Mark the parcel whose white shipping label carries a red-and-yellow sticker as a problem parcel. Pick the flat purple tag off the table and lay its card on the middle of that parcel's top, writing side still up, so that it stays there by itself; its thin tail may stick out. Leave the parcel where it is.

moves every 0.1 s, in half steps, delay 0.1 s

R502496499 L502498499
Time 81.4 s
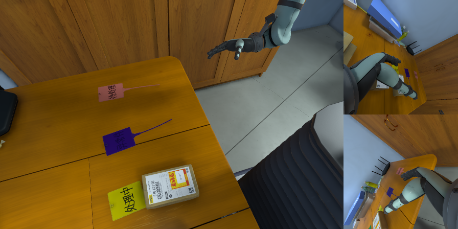C557 R541603371436500423429537560080t513490603i518589604m503590605e604531414 L521583216485499599590460513081t513510603i518411604m503411605e621592181

Rm500499500
Ri498500500m500484499
Ri496500500m500463488
Ri496500500m501453468
Ri497500500m502465463
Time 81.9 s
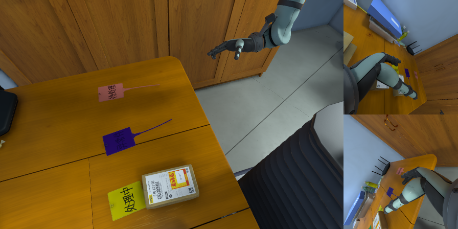C557 R541603371436500423429537560073t513490603i515589604m503562599e604531414 L521584216485499599590460513081t513510603i518411604m503411605e621592181

hold
hold
Rm500499494
Rm500500496
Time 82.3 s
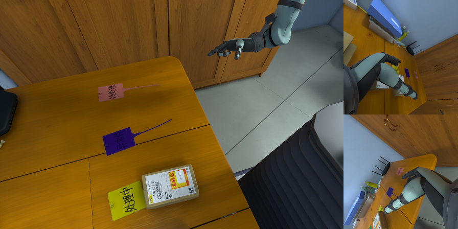C557 R541603371436500423429537560060t513490603i513589604m505536566e604531414 L521584216485499599590460513081t513510603i518411604m503411605e621592181

R488502489506502498500t500506501i500495501m500500497
R464506473513504494500t500509500i500490498
R442510461518506490500t500512495i500487493
R432510453522508489500t500513488i500487486
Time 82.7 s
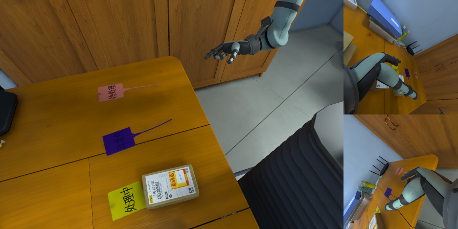C557 R536604367434507425432536564049t513497604i513580604m505536563e603533414 L521583216485499599590460513081t513510603i518411604m503411605e621592181

R430510450524510487500t500511487i500489489
R430510450524510485500t500511491i500490494
R428510448524508485500t501511496i501490499
R430512450525508486500t501510499i501489500
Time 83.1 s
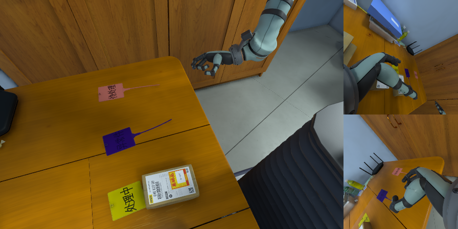C557 R519608356430526433440530574026t513512591i513565592m505536563e597543413 L521584216485499599590459513081t513510603i518411604m503411605e621592181

R428514451525508486500t501509500i501495500
R430514450525508486500t500503500i500499500
R431518451525508486500t500500499i501496498m500500499
R431522451525508486500t499496500i500498500
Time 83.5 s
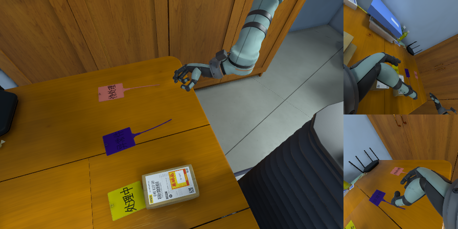C557 R502613345430544444447521582014t514521591i514558592m505536563e583557406 L521584216485499599590459513081t513510603i518411604m503411605e621592181

R433526450525508486500t500502500
R434532451525508486500t500502499i500498499
R437538454525508486500t501510497i502491496m500500498
R442544458525510486500t501502500i500499500m500500501 L503496500
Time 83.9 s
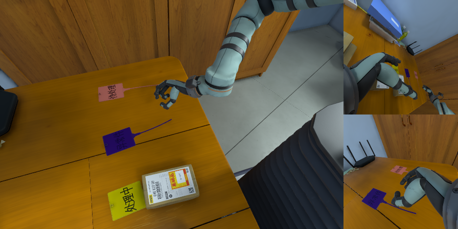C557 R487621335433561458455510588011t514521590i515555591m505536562e567570393 L521584216485499599590459513081t513510603i518411604m503411605e621592181

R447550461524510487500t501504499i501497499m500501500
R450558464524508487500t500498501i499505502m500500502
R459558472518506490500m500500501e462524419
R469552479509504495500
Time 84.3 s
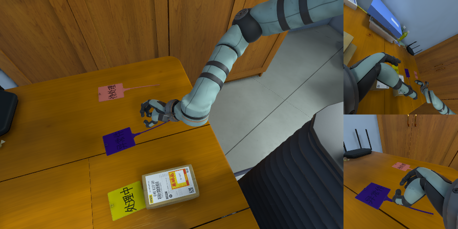C557 R475634326437574475461498592007t515525590i515553591m505536562e555578373 L521583216485499599590459513081t513510603i518411604m503411605e621592181

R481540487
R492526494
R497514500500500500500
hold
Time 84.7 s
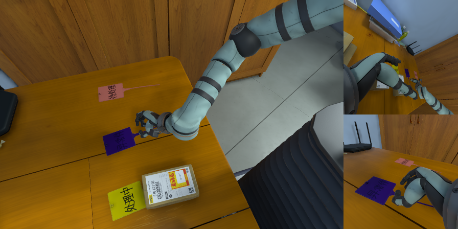C557 R470643324438575477462496592010t514523590i515556591m505536563e552582362 L521583216485499599590460513081t513510603i518411604m503411605e621592181

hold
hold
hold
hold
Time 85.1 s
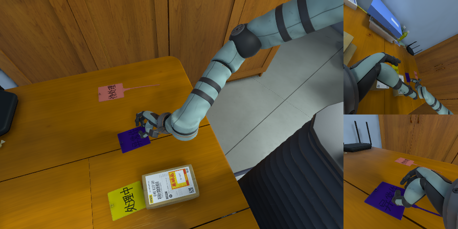C557 R470643324438575477462496592010t514523590i515556591m505536563e552582362 L521583216485499599590459513081t513510603i518411604m503411605e621592181

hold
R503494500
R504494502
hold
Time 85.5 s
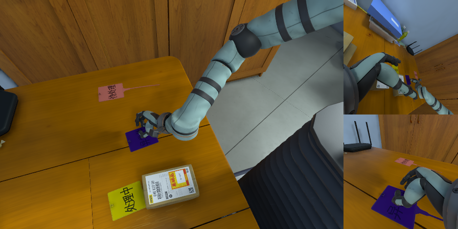C557 R470643324438575477462497592010t514523590i515556591m505536563e552582362 L521583216485499599590460513081t513510603i518411604m503411605e621592181

hold
R504496502
R527498506502500499500
R553498509
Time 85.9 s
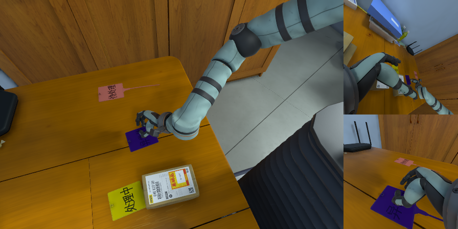C557 R471643324438575477462496592010t514523590i515556591m505536563e552582363 L521583216485499599590460513081t513510603i518411604m503411605e621592181

R570498513500502497500
R576498514502502496500e523496538
R562498510e516496528
R542500506500500497500e512498516
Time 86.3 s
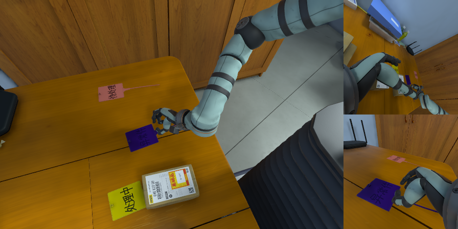C557 R485643327440577479463496593010t514523590i515556591m505536563e557582371 L521583216485499599590460513081t513510603i518411604m503411605e621592181

R521500503
R507498502
hold
hold
hold
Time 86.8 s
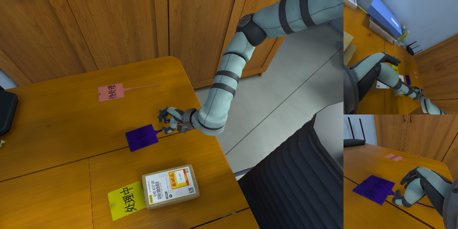C557 R490643328441578479463497593010t514523590i515556591m505536563e559582373 L521583216485499599590459513081t513510603i518411604m503411605e621592181

R492512497
R483526493t500503499i500497499m500500499
R488528495t500502500i500498500m500501500
R495526497t500501500i500499500m500501500
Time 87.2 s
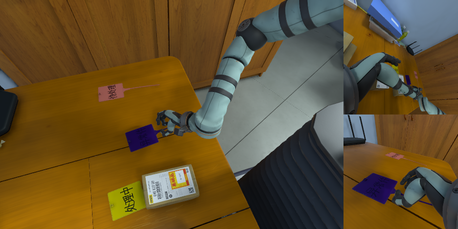C557 R488647327441578479463497593008t514525590i515554591m505536562e559583371 L521583216485499599590459513081t513510603i518411604m503411605e621592181

R499520498t500503499i500497499m500500498
R501512502t500503501i500496501m500499500
R501506502i500496501m500500501
Rt500502501i500496501
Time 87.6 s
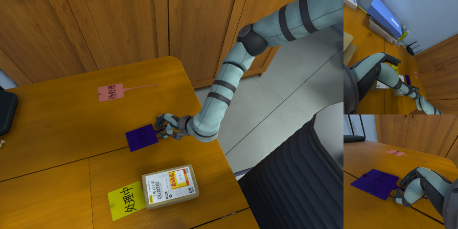C557 R487652327441578479463497593005t515527589i515552591m505536561e560586368 L521583216485499599590460513081t513510603i518411604m503411605e621592181

Ri501495500
Ri501495500
Rt499503501i500495500
R501502502t499499500i500499499
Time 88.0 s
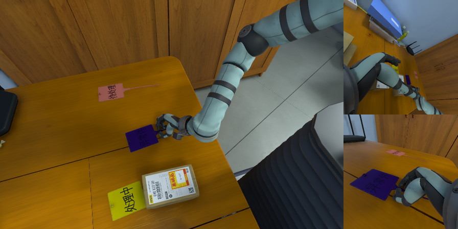C557 R487652326441578479463497593001t515529590i516547592m505537563e560586367 L521583216485499599590460513081t513510603i518411604m503411605e621592181

Rt500502499i501497498m500500498
Ri501497497m500500497
Rt499504499i500496498
Ri500496498m500500497
